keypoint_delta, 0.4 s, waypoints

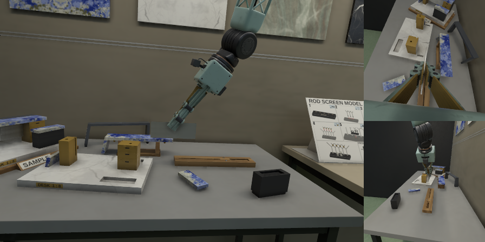R -16 145 715, -57 82 -1, -8 -4 100, 2. Camera 1151, 1 19 98, 100 -7 0

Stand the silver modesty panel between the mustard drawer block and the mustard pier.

R347465458497497506499499497
